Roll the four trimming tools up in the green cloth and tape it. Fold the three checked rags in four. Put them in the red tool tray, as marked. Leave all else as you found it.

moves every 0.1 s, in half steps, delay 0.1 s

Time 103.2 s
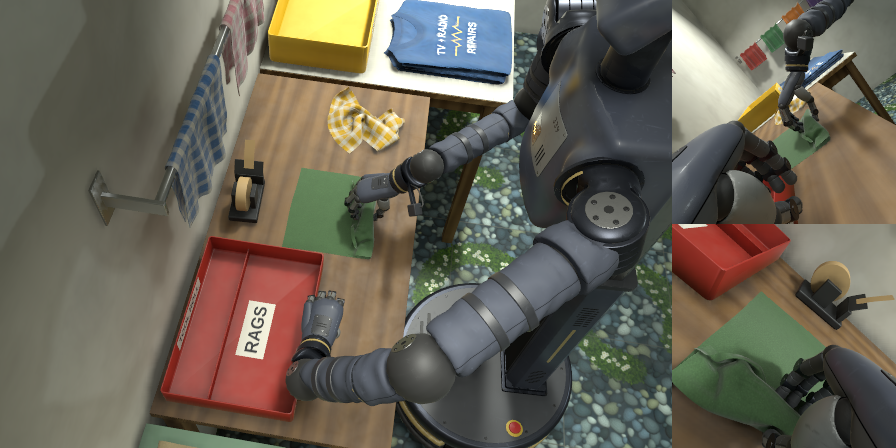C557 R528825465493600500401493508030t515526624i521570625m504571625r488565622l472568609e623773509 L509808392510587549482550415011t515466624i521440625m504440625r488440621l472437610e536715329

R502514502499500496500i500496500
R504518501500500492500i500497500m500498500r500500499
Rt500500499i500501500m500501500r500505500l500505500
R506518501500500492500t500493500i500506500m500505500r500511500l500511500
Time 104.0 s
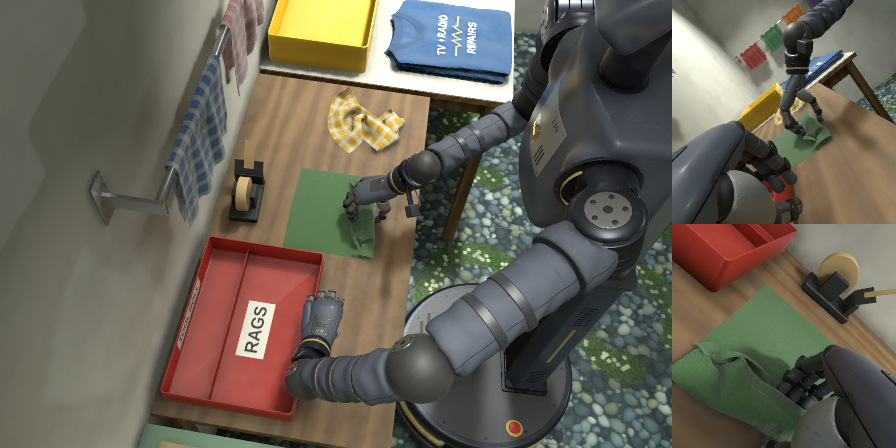C557 R529827465497600500400497508045t515518624i521578625m504578625r488577622l472580610e622773509 L509808392510587549482550415011t515466624i521440625m504440625r488440621l472437610e536715329

Rt500497500
hold
hold
hold
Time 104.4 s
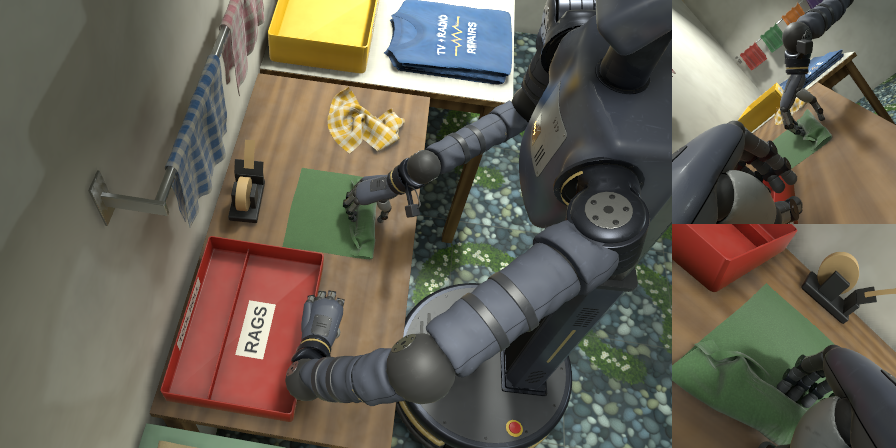C557 R529827465497600500400497508049t515514624i521578625m504579625r487579622l472581609e622773509 L509808392510587549482550415011t515466624i521440625m504440625r488440621l472437610e536715329

R500504500
R500508500t500500499
R500510500t500501500
R500512502
hold
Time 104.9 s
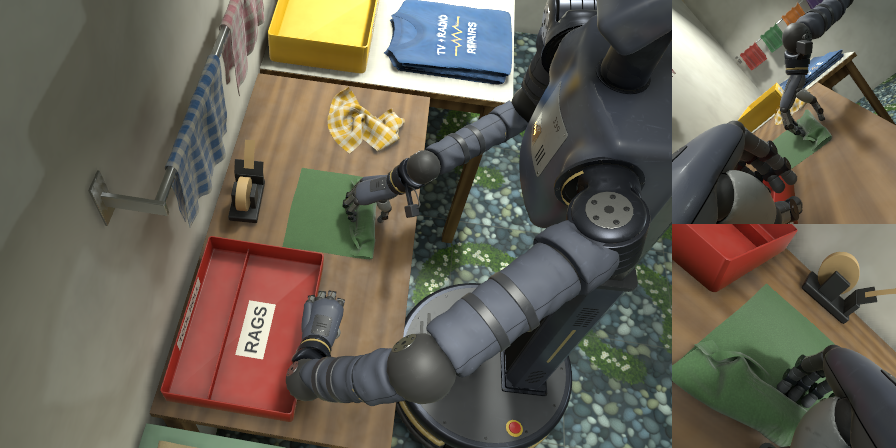C557 R529827465498600500400498508050t514513624i521578625m504578625r487579622l472581609e621773509 L509808392510587549482550415011t515466624i521440625m504440625r488440621l472437610e536715329

Rt501502500
Rt501503500
R502510502i500498500m500498500r500498500l501498500
Rt501505500m500499500r500494500l501494500
R500510502t501512499i500494499m500497499l500494500
Rt502521497i500490499m500495499r500496500
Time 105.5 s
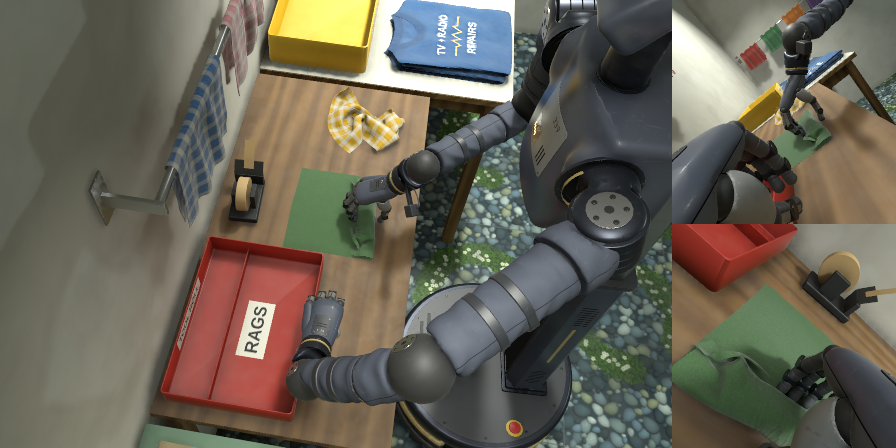C557 R529827465498600500400498508048t515514624i521577625m504578625r487575622l473577609e621773509 L509808392510587549482550415011t515466624i521440625m504440625r488440621l472437610e536715329

Rt502525496i500489499m500494499r500498500l500498500
Rt500499501i500503501m500501501r500504500l500504500
Ri500501501m500500501r500502500l500502500
Rt500504500i500497500m500499500r500495500l500496500
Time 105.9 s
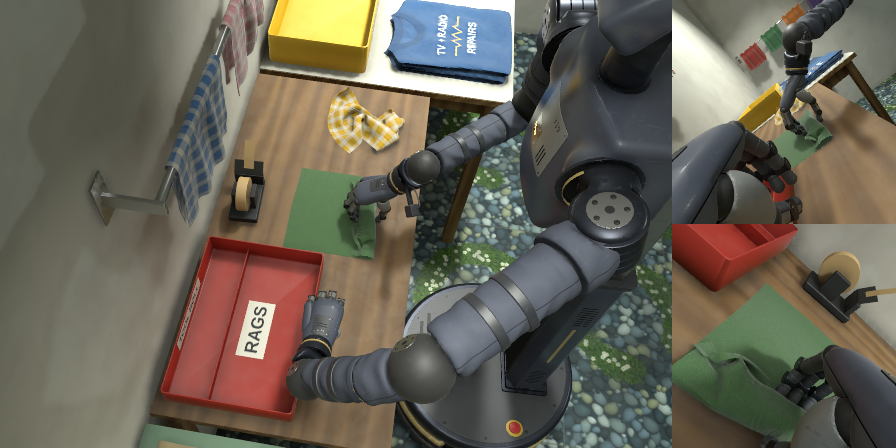C557 R529827465498600500400498508040t515520624i521574625m504575625r487574622l472575610e621773509 L509808392510587549482550415011t515466624i521440625m504440625r488440621l472437610e536715329

R500512502t501510499i500493499m500497500
Rt501519497i500490498m500495499r500494500l500495500
R500512502t502524494i500487497m500494498
Rt502524494
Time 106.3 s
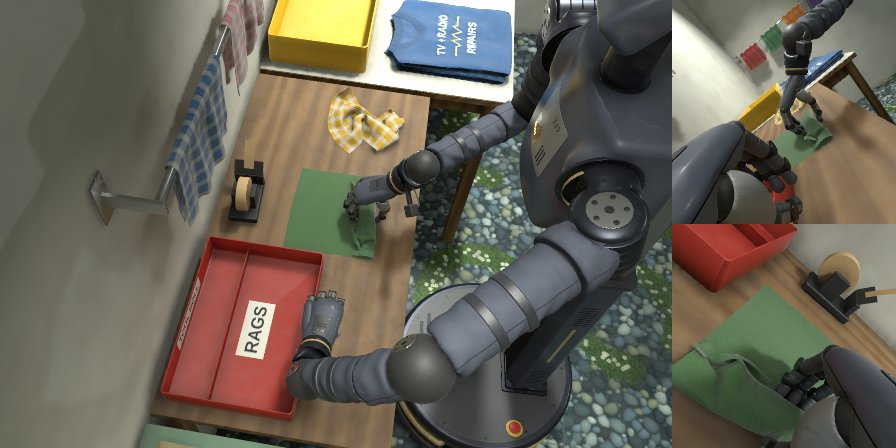C557 R529827465498600500400498508039t515519624i521573626m504573625r487571622l472571610e621773509 L509808392510587549482550415011t515466624i521440625m504440625r488440621l472437610e536715329

R498510502t502524494l500499500
Rm500495499
hold
R500512502
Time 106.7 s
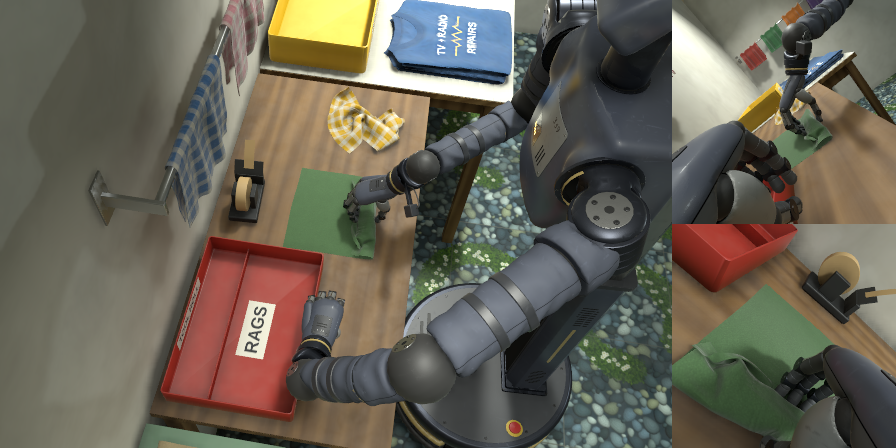C557 R529827465497600500400497508038t515520624i521573625m504572624r487571622l472570610e621774509 L509808392510587549482550415011t515466624i521440625m504440625r488440621l472437610e536715329

Rt501524494r500495499
R500512502
hold
hold
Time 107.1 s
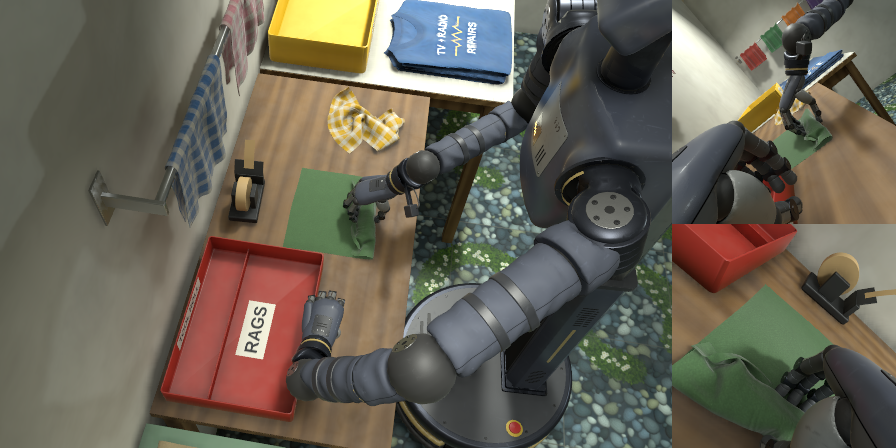C557 R529827465497600500400497508038t516520624i521573625m504572624r487570622l472570610e621774509 L509808392510587549482550415011t515466624i521440625m504440625r488440621l472437610e536715329

Rr501496499
R500512502
hold
R500512502
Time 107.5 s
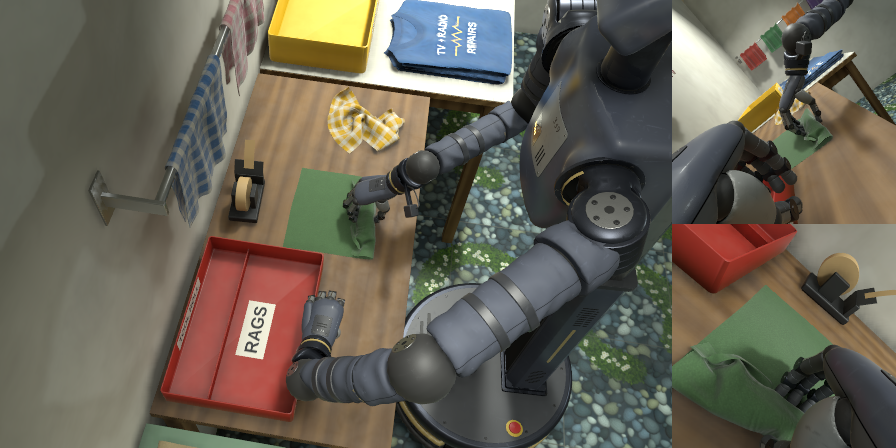C557 R528827465497600500400497508038t516520624i521573625m504572624r487570622l472570610e621774509 L509808392510587549482550415011t515466624i521440625m504440625r488440621l472437610e536715329

R500512502i499486497
hold
Rm500495499l500499500
Rt501522495
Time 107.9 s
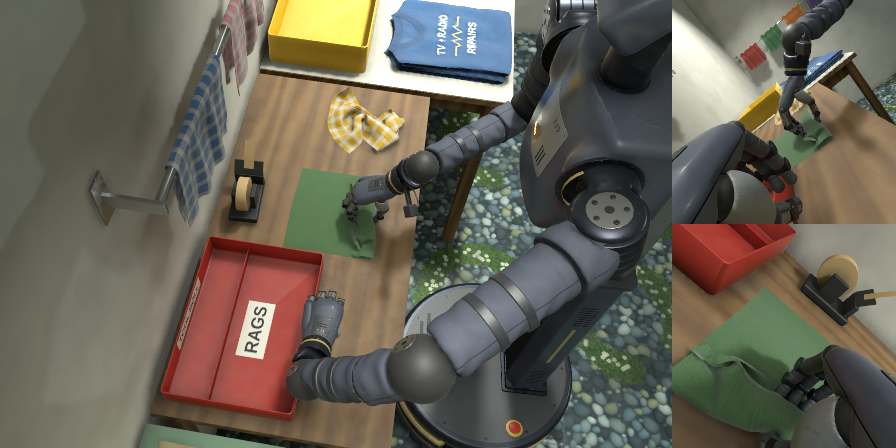C557 R528826465496600500400496508036t516522623i521573625m504572624r488570622l472570610e621774509 L509808392510587549482550415011t515466624i521440625m504440625r488440621l472437610e536715329

R503516504t501520495
Rt501513498i500490499m500497500
R507520503t500505500i500493500l500499500
R509520502t500499501i500496500m500498501
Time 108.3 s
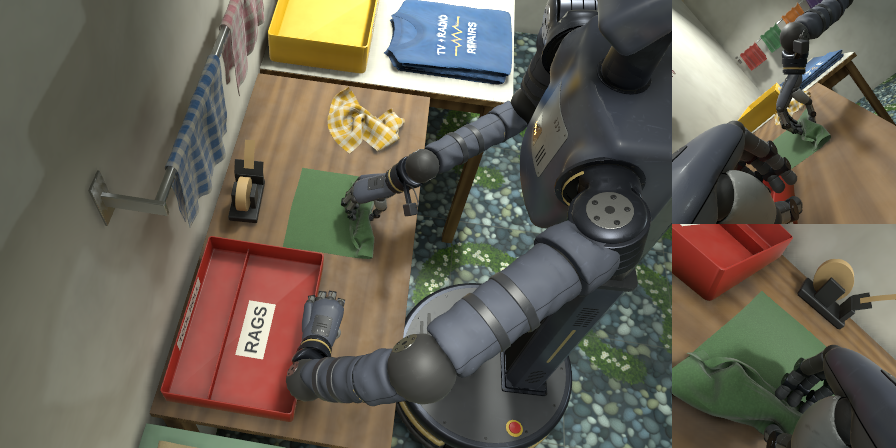C557 R527825465495600500400495508026t516530622i520571625m504572624r488567621l472569610e621774509 L509808392510587549482550415011t515466624i521440625m504440625r488440621l472437610e536715329

R507518503l501498500
R507516503t500502500i500495499m500497500
hold
hold
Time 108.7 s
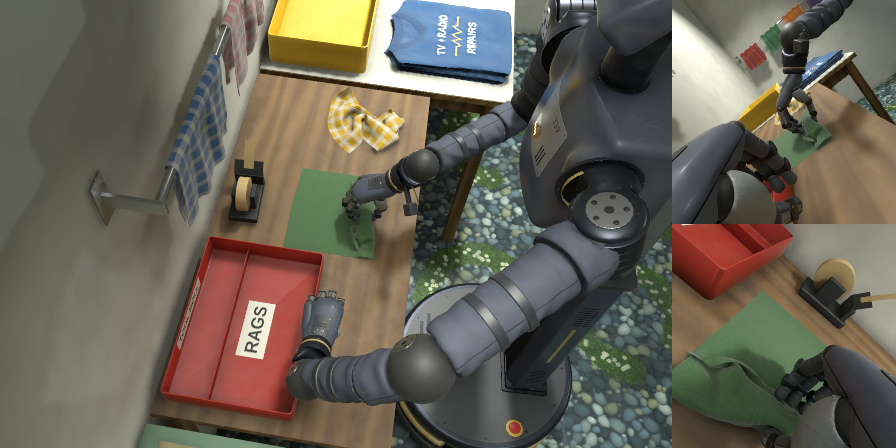C557 R527825465496600500400496508030t516526624i520570625m504571625r488567621l473567610e621774509 L509808392510587549482550415011t515466624i521440625m504440625r488440621l472437610e536715329

hold
R505514503
hold
hold
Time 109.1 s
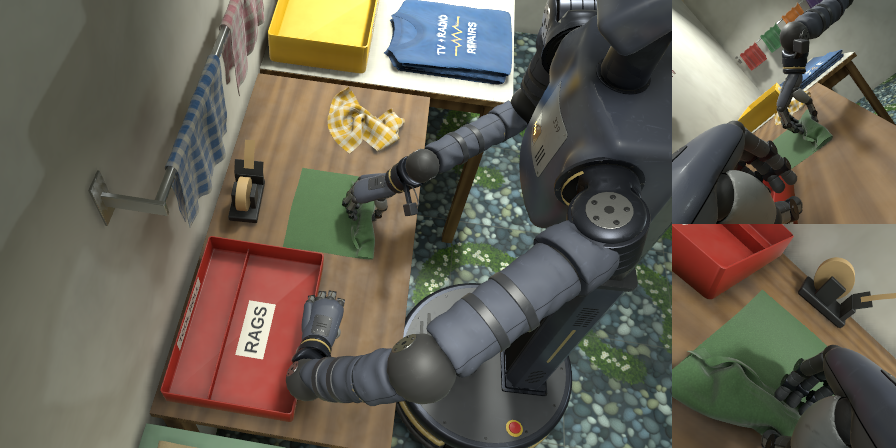C557 R527825465496600500400496508030t516525624i520569625m504571625r488567621l473567610e621774509 L509808392510587549482550415011t515466624i521440625m504440625r488440621l472437610e536715329

hold
hold
hold
hold
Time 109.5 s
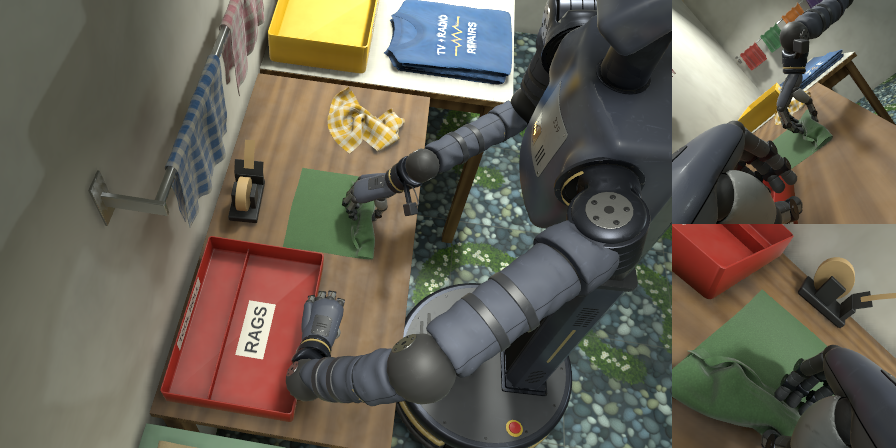C557 R527825465496600500400496508030t516525624i520569625m504571625r488567621l473567610e621774509 L509808392510587549482550415011t515466624i521440625m504440625r488440621l472437610e536715329

hold
hold
hold
hold
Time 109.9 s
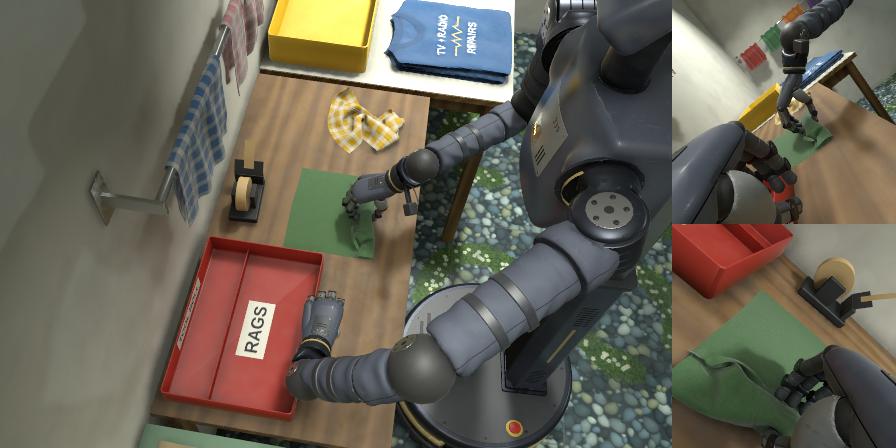C557 R527825465496600500400496508030t516525624i520569625m504571625r488567621l473567610e621774509 L509808392510587549482550415011t515466624i521440625m504440625r488440621l472437610e536715329

hold
hold
hold
hold
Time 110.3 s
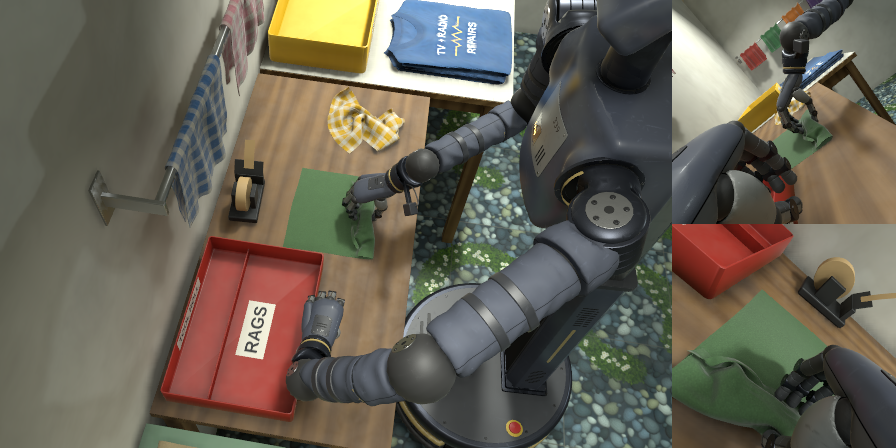C557 R527825465496600500400496508030t516525624i520569625m504571625r488567621l473567610e621774509 L509808392510587549482550415011t515466624i521440625m504440625r488440621l472437610e536715329

hold
hold
hold
hold
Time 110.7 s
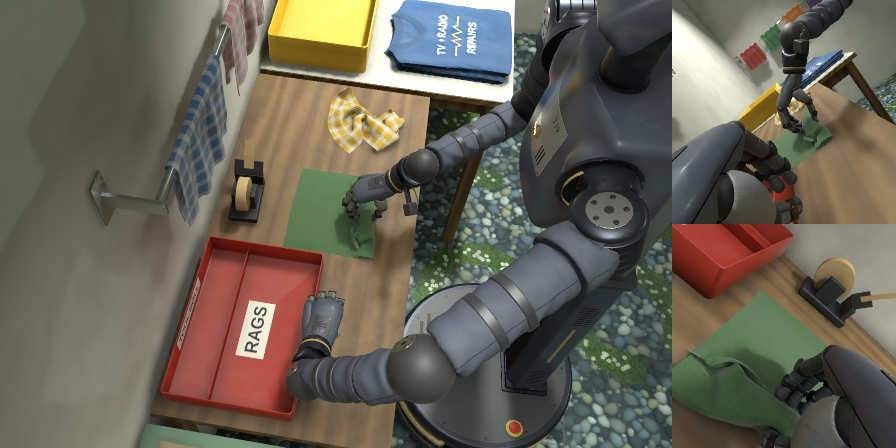C557 R527825465496600500400496508030t516525624i520569625m504571625r488567621l473567610e621774509 L509808392510587549482550415011t515466624i521440625m504440625r488440621l472437610e536715329

hold
hold
hold
hold
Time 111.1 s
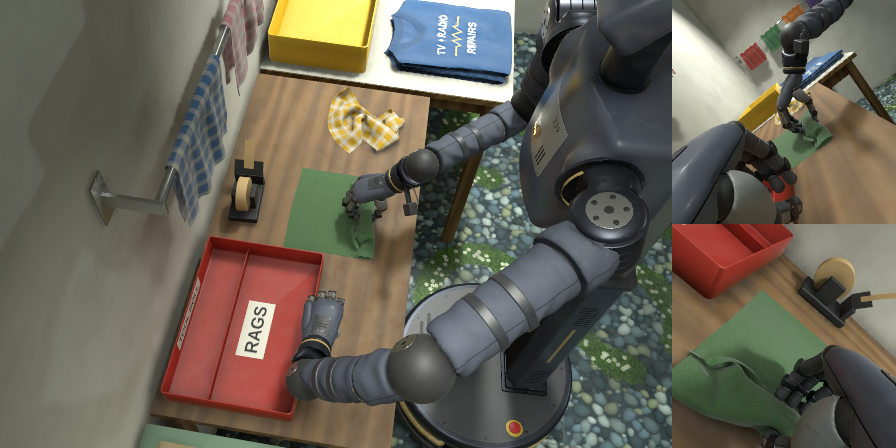C557 R527825465496600500400496508030t516525624i520569625m504571625r488567621l473567610e621774509 L509808392510587549482550415011t515466624i521440625m504440625r488440621l472437610e536715329

hold
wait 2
R507516503
R509518502501500494500t500503499i500499500m501500500r500502500l499502500
Rt499496500i501504501m500504500r500508501l499508500
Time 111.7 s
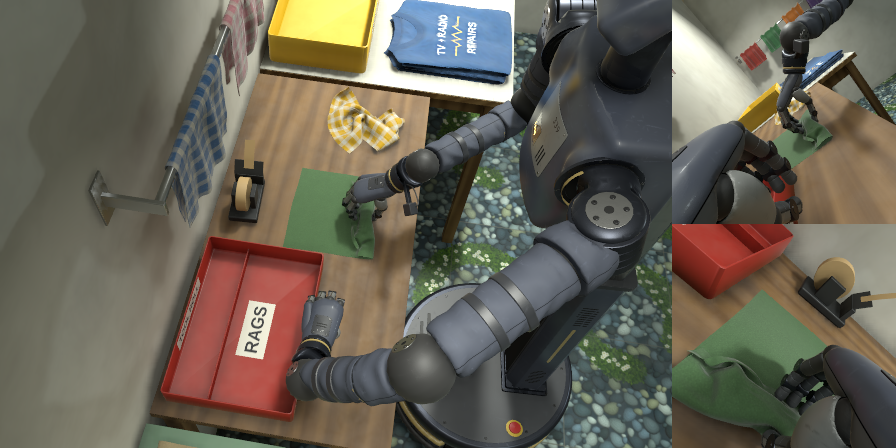C557 R527825465496600500400496508030t516525624i520569625m504571625r488567621l473567610e621774509 L509808392510587549482550415011t515466624i521440625m504440625r488440621l472437610e536715329

Rt499491500i501508500m500507500r500512500l500513500
Rt499489500i500509500m500508500r500510500l500512500
Rt500490500i500509500m500507500
Rt500492501
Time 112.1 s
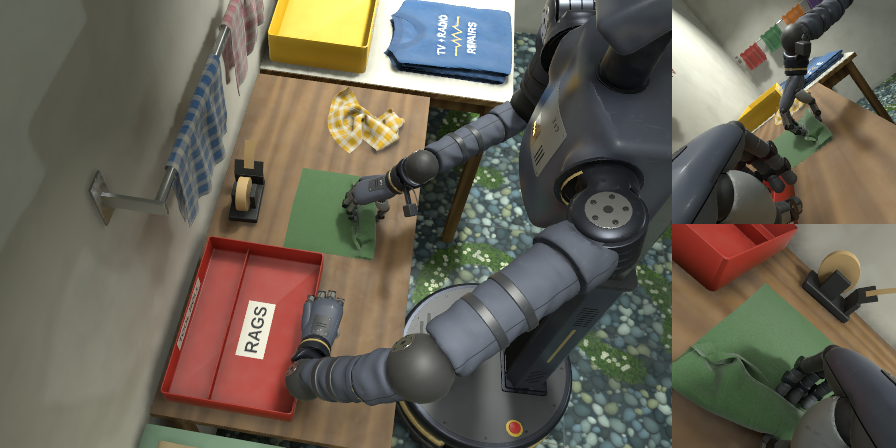C557 R528827466498600500400498508042t515519624i521576625m504577625r488578621l472579610e621774509 L509808392510587549482550415011t515466624i521440625m504440625r488440621l472437610e536715329

Rt500494501i500504501m500503501
hold
Ri500499500m500500501
Ri500498500
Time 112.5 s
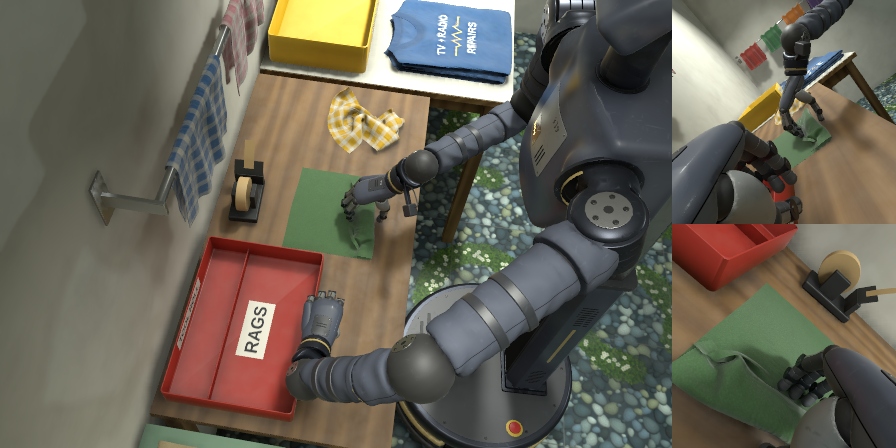C557 R528827466499600500400499508053t515513625i521582626m504580625r488579621l472582610e621774509 L509808392510587549482550415011t515466624i521440625m504440625r488440621l472437610e536715329

R500500500 L500498502498498500500
R500494500m500499500l500501500 L500496502498496500500t500501500i500499500m500499500r500499500
R500482500t500504500i500498500r500495500l500495500 L499490506496490501500e514492477
R498466500t501513499i500494499m500496499 L500484510492484500500e520486467
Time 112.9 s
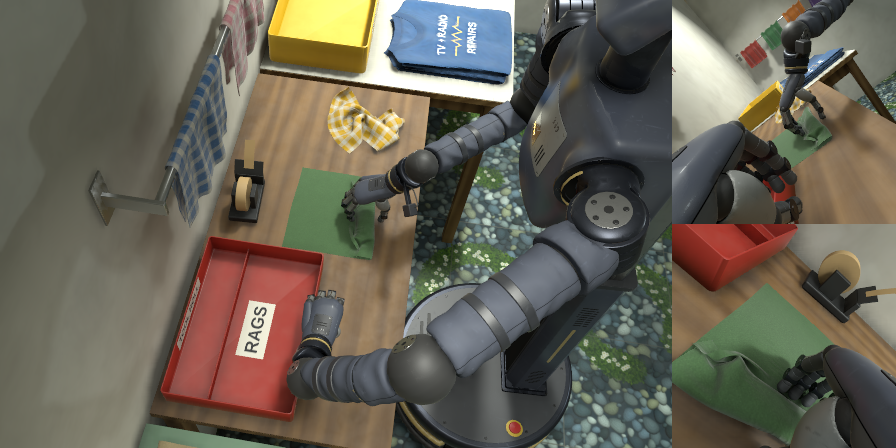C557 R528826466499600501400499508054t515511625i521580626m504580626r488579621l472582610e621774509 L509808392509587548483549414011t515466624i521440625m504440625r488439621l472437610e536714328

R496460501498500502500t500504500i500498500m500498500r499500500l501499499 L499482516488478500500t500502500i500499500m500499500r500499500l500499500e525482462
R494462501t500506499i500496499m500496499r500496500l501496499 L497482523486474501500t500501500e525484464
R489472508500494502500t500498500i500501500m500499500r500501500l500501500 L496486529488472500500t500502500i500498500m500498500r500498500l500497500
R483480516500488500500t500499500i500499500r501500500l499500500 L493488536489472498500t500501500i500499500m500499500r500499500l500499500
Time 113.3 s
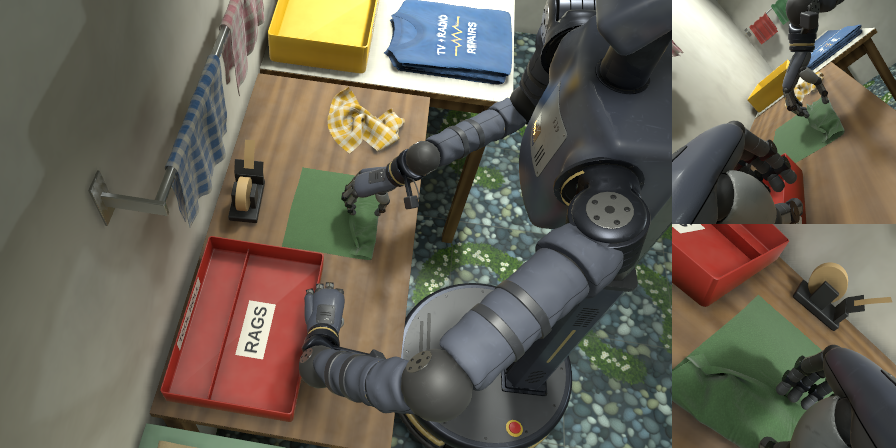C557 R528819466498600500400498508043t515519624i521576625m504577625r487576621l473578609e620773510 L508805395502591542496542409014t515468624i521439625m504439625r488438621l472436610e541711321

R477486527500486500500t500499500m500499500r500501500l500501500 L491492545489470496500t500503500i500497500m500497500r500497500l500497500
R471490539500486500500m500499500l500499500 L488494553489470496500t500501500i500499500m500499500r500499500l500500499
R467492548500484500500t500503500i500499500r500499500 L490494559489470496500t500503500i500497500m500497500r500497500l500497500
R462490553498484500500t500512498i500495499m500497499r500498500l500498500 L490494563487472497500t500501500i500499500m500499500r500499500l500499500
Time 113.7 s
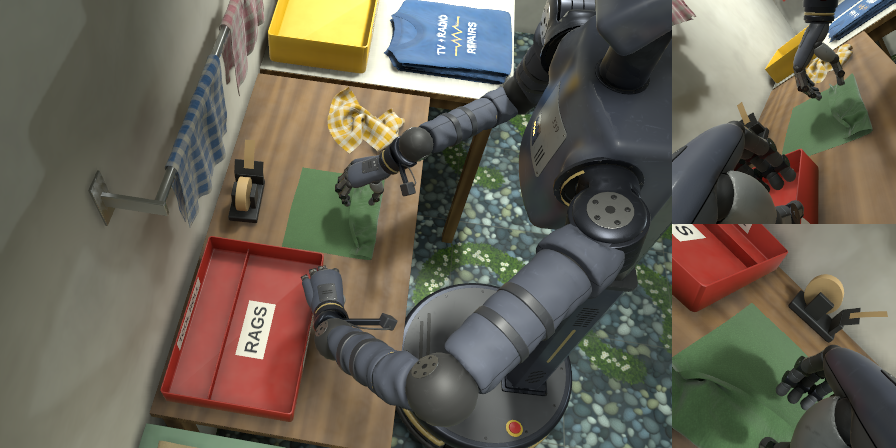C557 R523816471497600500400497499042t515518624i521575625m504575625r488575621l472577609e616771517 L506803404496594534517534407019t515470624i521436625m504436625r488436621l472434609e541710320

R460490555498484500500t500503500i500499500m500499500 L489494567487472497500t500503500i500497500m500497500r500497500l500497500
R459494557500484502500t501510498i500494499m500496499r500497500l500498500 L486496570489470498500t500501500i500499500m500499500r500499500l500499500
R456494556500484502500t500498501i500501501m500501501 L484498571489470498500t500503500i500497500m500497500r500497500l500497500
R457496552500484500500t500506499i500497500m500499500r500498500l500498500 L483498569489470496500t500501500i500499500m500499500r500499500l500499500
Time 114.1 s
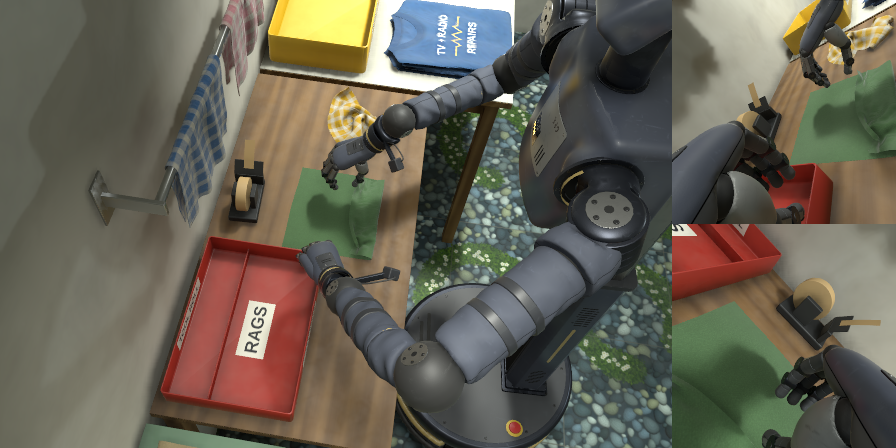C557 R514814484497600500401497485029t516528623i521570625m504572624r488573621l472575609e608764530 L503802420492597523540524412024t515472624i521434625m504434625r488433622l472432609e537715328

R460496545500484500500t499496502i500500501m500498501 L483496567489470496500t501503500i500497500m500497500r500497500l500497500
R464498536500484500500t500503500i500497500m500498500r500499500l500498500 L483498565489470496500t501501500i500499500m500499500r500499500l500499500
R468500523498488500500t501507498i500495499m500497499 L480502563489472496500t500503500i500498500m500498500r500498500l500497500
R470502512498494500500t500497500i501500500m500499500 L478508562491472496500
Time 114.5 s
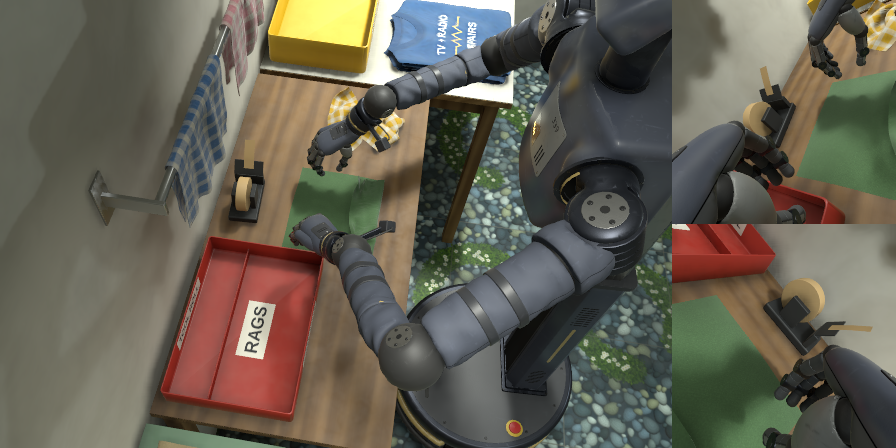C557 R505813493497600499403497474027t515528624i521569625m504571625r488571621l472573609e601758536 L499801434492599513559515421028t515475624i521431625m504431625r488431622l472429609e532721340

R471504508500496502500i500502500 L472516561493472495500e479526578
R473506506 L470528561493474495500e483526585
R476512503500500500500 L469538557493474495500e489532588
R480514502 L473548550495474495500e500538580
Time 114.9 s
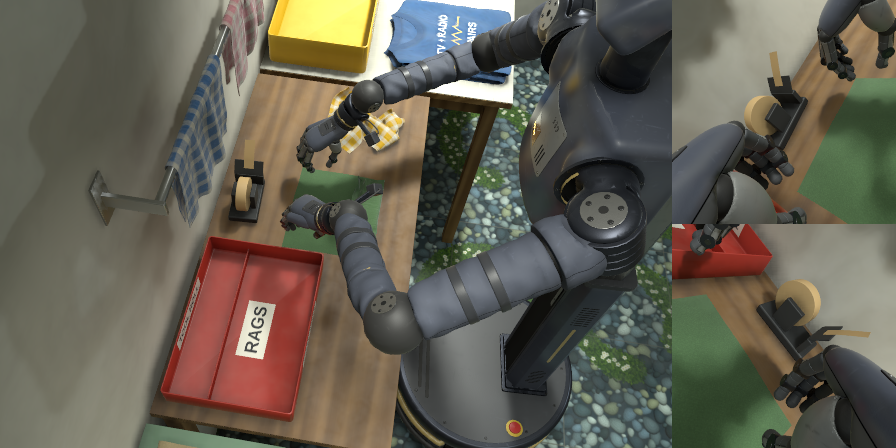C557 R499814494496600499404496472031t515524624i521570625m504570625r488571621l472572609e596758535 L493806446494600506574508433031t515476624i521430625m504430625r487430622l472427609e529727357

R488516502 L482550532495478495500
R494518501 L491546514495484497500
R500516498 L498536502
R502512498 L502526500
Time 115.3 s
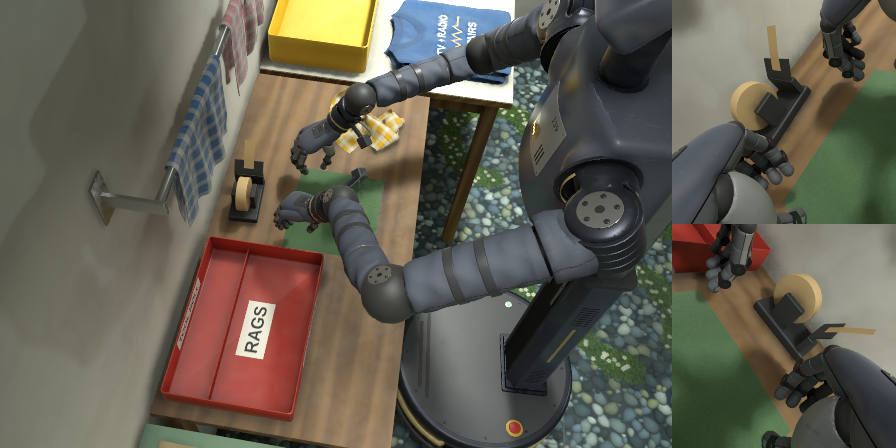C557 R497818495497600499404497472031t515524624i521570625m504570625r488571621l472572609e594759533 L490816452498600501583503445031t515476624i521430625m504430625r487430622l472427609e530734367

R500508500 L500514500
hold
hold
hold
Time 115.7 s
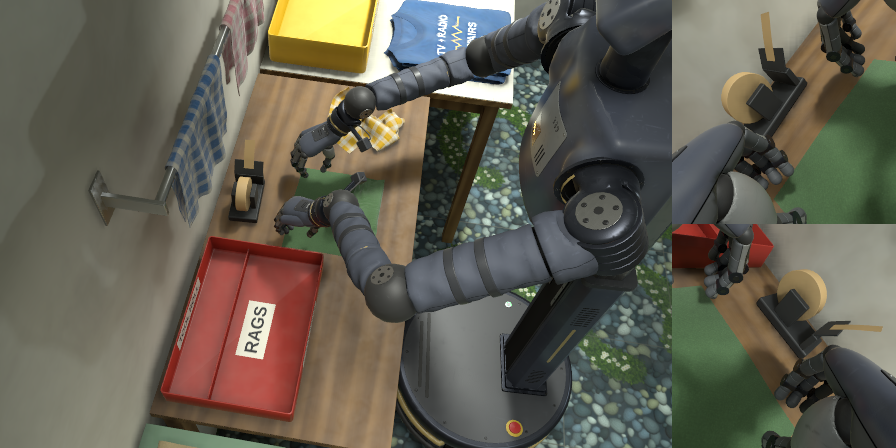C557 R497819495497600499404497472031t515524624i521570625m504570625r488571621l472572609e594759533 L490819452497600502583503445031t515476624i521430625m504430625r487430622l472427609e531735368

R500500500 L500502498
R500508500 L498510498
R500518500500502500500 L494518501
R498522500 L494522501500502500500
R498522500502502500500 L494524501
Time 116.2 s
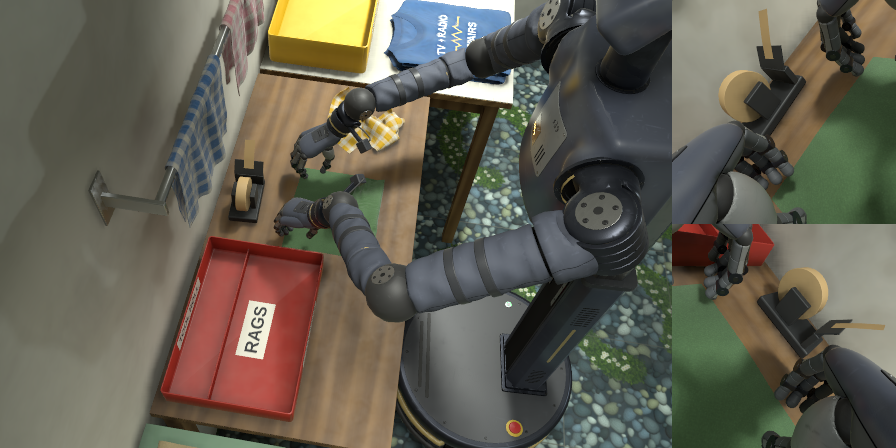C557 R497822495497600499404497473031t515524624i521570625m504570625r488571621l472572609e594760532 L490821452497600502583503444031t515476624i521430625m504430625r487430622l472427609e532737369

R498520500502502500500 L494524501500502500500
R498520500500504498500 L494520501
R498512500 L496512501
R500504500500500500500
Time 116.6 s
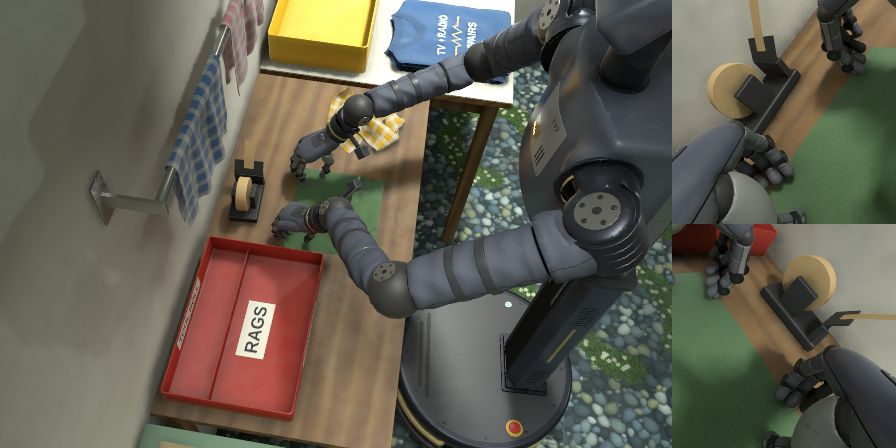C557 R496826495498600499403497474031t515524624i521570625m504570625r488571621l472572609e594761530 L488826452497600502582503443031t515476624i521430625m504430625r487430622l472427609e533738371

L500500500
hold
hold
R500504500 L500504498
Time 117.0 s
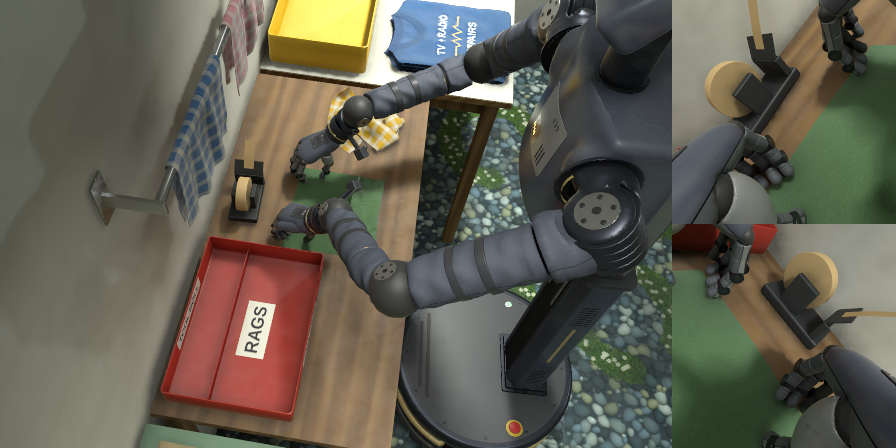C557 R496826495498600499403497474031t515524624i521570625m504570625r488571621l472572609e594761530 L488826453497600502582503443031t515476624i521430625m504430625r487430622l472427609e533739372

R500506500 L500506500
R500508498 L500508500
R500508500 L500508500
R500510500 L500508500500500498500
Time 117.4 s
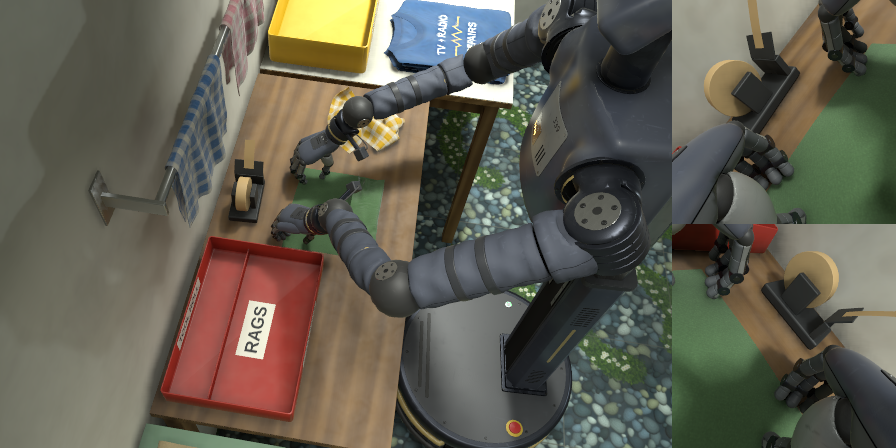C557 R496827495497600499403497474031t514524624i521570625m504570625r488571621l472572609e593761529 L488827452497600502582503444031t514477624i521430625m504430625r487430622l472427609e533739372

Rt501502500i500498500m500498500r500498500l500498500 Lt501499500i500501500r500503500l500504500
Rt501506500r500495500l500495500 Lt501494499i500503499m500501499r500506500l500507500
Rt502514497i500494499m500497499 Lt502488498i500506499m500503499
Rt502523493i500490497m500495498r500496500l501496500 L500508500t502482496i500508498m500504499
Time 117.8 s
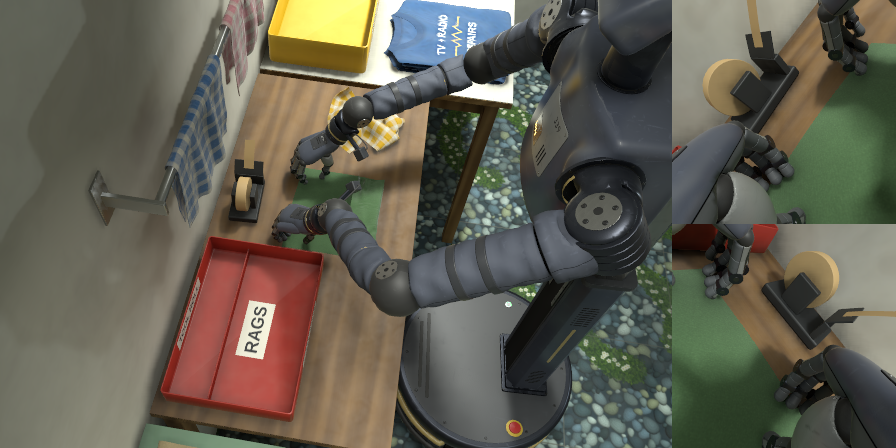C557 R496827495498600499403498474028t515525624i521568625m504569625r488567621l472569609e593761529 L488827452498600502582503443028t514475624i521432625m504431625r487434622l472432609e533739372

Rt502516495i500492498r500497500l501497500 Lt502488497
R502506500t501508498m500496499r500497500l500497500 L500506500t501489497i500506499m500504500r500502500l501502500
R504506501t499484505i500507503m500502502r500503500l500503500 Lt499512503i500494502m500499501r500497500l501497500
R504508501i500509504m500504503 L504506497i500492503m500497502
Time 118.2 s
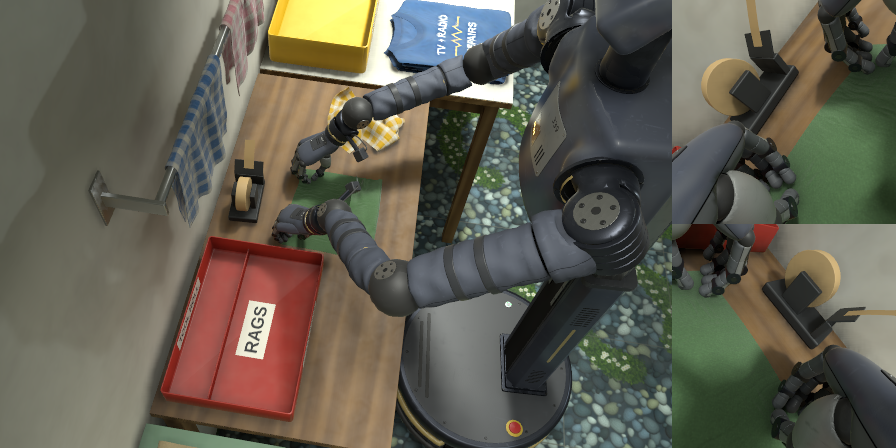C557 R496828495497600499403497474003t517543619i521559623m504563623r488564621l472565609e593762529 L488828453498600502582503443006t516459620i521440623m504436624r488436622l472435609e533739372

Rt499489504i500508503r500501500l500501500 Lt499511503m500498502r500498500l500498500
R502512502t499492502i501505501m500501501r500499500l500499500 L502510498t499506502m500500501
R502514502t499494502i501502501r500497500l500497500 Lt500503502i500499501m500502501r500503500l500502500
Rt500502500i500496499m500498499r500493500l500494500 Lt500495499i500504499m500502499r500507500l500506500
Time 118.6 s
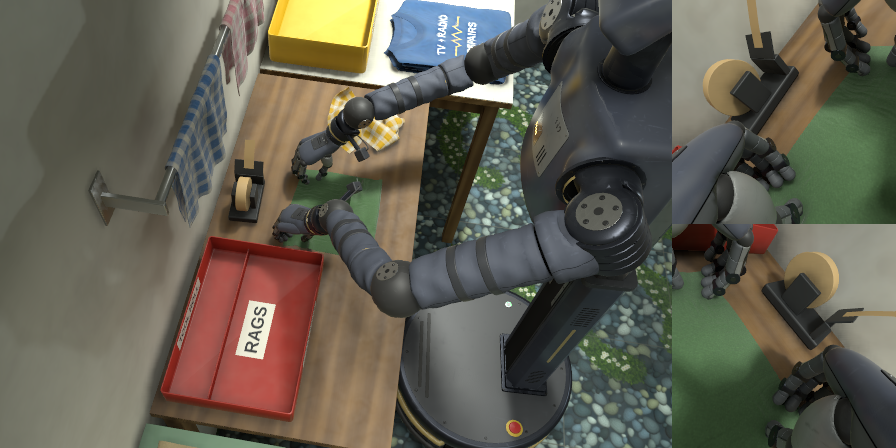C557 R496827495497600499403496474017t516533623i521565625m504565625r488566621l472567609e593761529 L489827453497600502582503443019t515468623i521435625m504434625r488434622l473432609e533739372

R505514503t500509498i500492498m500497499 L502512498t501486496i500510497m500505498l500506500
Rt501514495i499490497m500496498 Lt502485495i500510497m500505498r500505500l500505500
Rt501515495i500492498m500496499l500498500 L500508498t502488496
Rt501512496i500493498m500496500 Lt501492497i500505499m500503500r500502500l500502500
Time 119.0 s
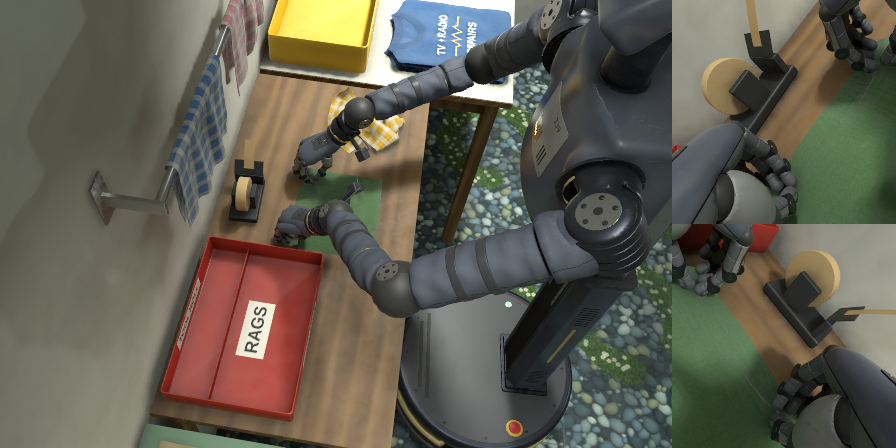C557 R496827495497600499403497474001t516543620i521557623m504562623r488559621l472562609e594762529 L489828452497600502582503443000t516456620i521444623m504440623r487441622l473439609e533740372

R505510503t501506498r500499500l500498500 L501508496t500496499i500503499l500502500
Rt500502500i499496499r500498500l500498500 L502510498t500500501i500502500m500501501r500502500
Rt500498502i499497500r500497500l500497500 L502510498t500503502i500501501m500500501r500502500l500502500
R504512501t500495503i500499501m500501501 Lt500505502i500500501m500499501r500502500l500502500
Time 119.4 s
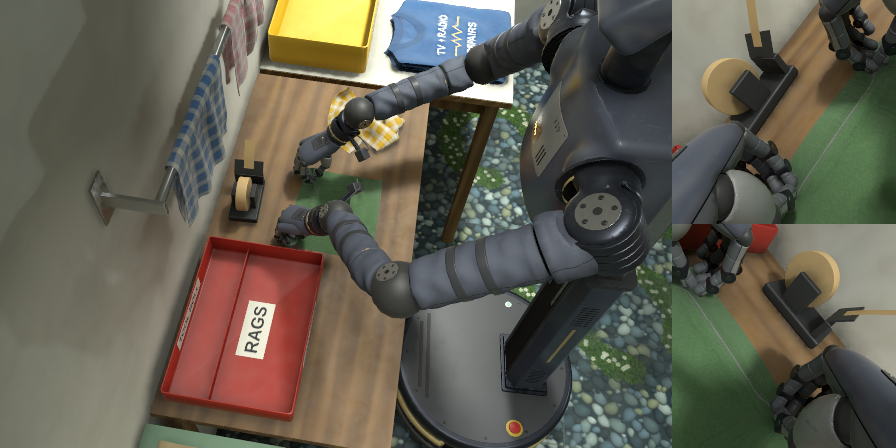C557 R496827495496600499404496474000t515547619i521556624m504558623r488558621l472559609e594762529 L489828452497600502582504443000t516455620i521445623m504442624r487443622l472441609e533740372

R503514504t500495502r500498500l500498500 Lt500505502r500502500l500502500
Rt500495502m500500501r500498500l500498500 L502512498t499504502i500499501r500502500l500502500
R505514503 Lt499503502
Rt500496502i500502501m500501501r499500500l500501500 L503514495t499504501i500497501m500499501r500499500l500499500
R507514503t500494502i500503501m500501501r500503500l500503500 L503514495t499505502m500500501r500497500l500497500
Rt500493502i500504501r500505500l500505500 Lt499507502i500496501r500495500l500495500
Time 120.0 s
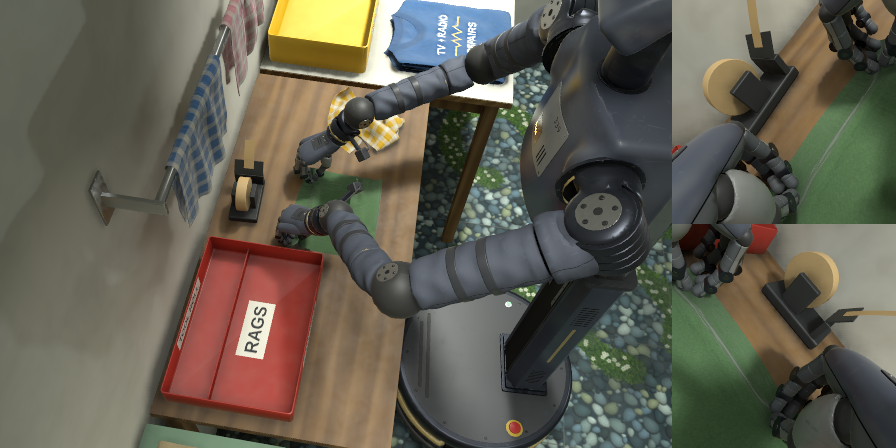C557 R496827495496600499404496474000t515542622i521555624m504559624r487555621l472557609e594761529 L489827452497600502582504443001t516459623i521445624m504441624r487445622l472443609e534740372

R507514503t500495502i500502501m500499501r500503500l500502500 L503512495t499505502i500498501m500501501r500498500l500498500
Rt500500501i500499500m499500500r500496500l500496500 Lt500499500i500501500m500501500r500503500l500503500
Rt501505499i500496499m500499500r500495500 Lt501491497i500505498m500502499l500505500
R505514503t501509497i500494498m500498499r500495500l501496500 Lt501488496i500507498m500503499r500504500
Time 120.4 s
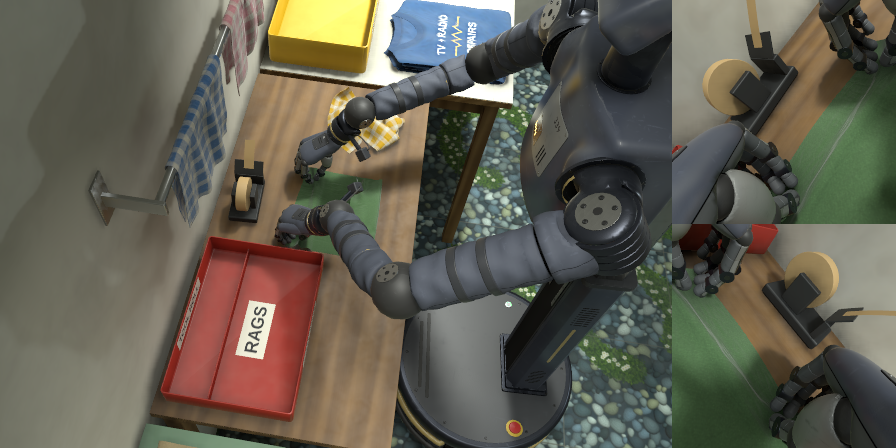C557 R497827495496600499404496474001t515541623i521556625m504558625r487556622l472558609e594761530 L489827452497600502582504443001t515459623i521444625m504442625r487444622l472442609e533740371

R505512503t501509497m500497499 L501512496t501489496m500503499
Rt501509496i499493498m500497499 Lt502487494i499508497m500504499
R507512503t502510495i499491497m500497499l500499500 L503512495t503486494i499509497r500501500l500501500
Rt502513494i499489496m500497499 L503510495t503486493m500503499
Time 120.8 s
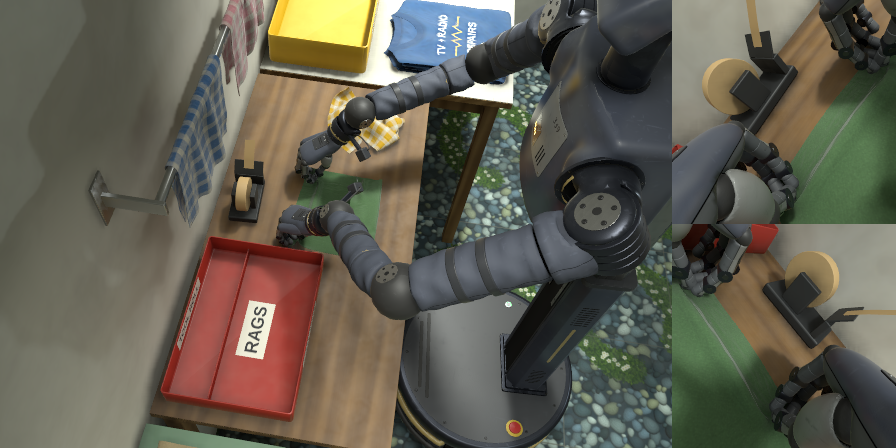C557 R497827495496600499404496474000t515548621i521555625m504555624r487553622l473555609e594761530 L489827452497600502582504443000t515453621i521446624m504445624r487447622l472445609e534740371

R507514503 Li499510496r500501500
R505514503m500497499r500499500 Lt503486494i499511496r500501500l500501500
Rt503512495l500499500 Lt503487494
hold
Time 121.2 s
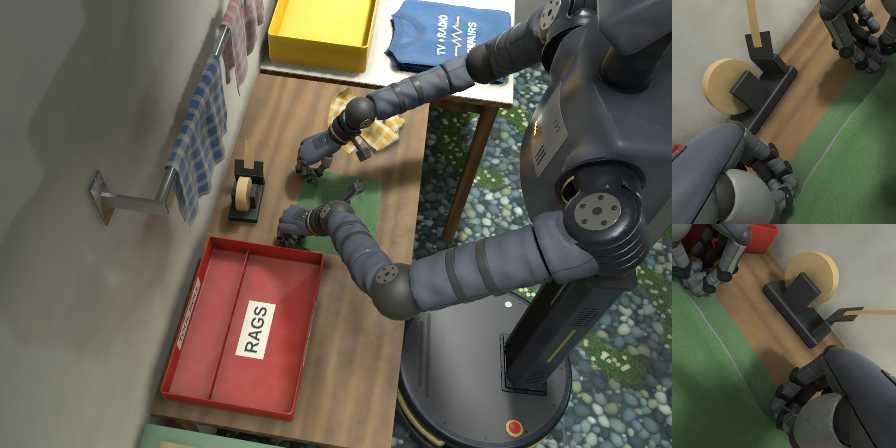C557 R497827495496600499403496474000t514549620i521555625m504555624r487552622l472554609e595761530 L489827452497600502582504443000t515452621i521445625m504446624r487448622l472446609e534740371

Rt503512494i499488495r500499500 Lt503486494m500503499r500501500
R505512503t503512494i499487495m501497499l500499500
Ll500501500
Lt503486493i499512495r500501500
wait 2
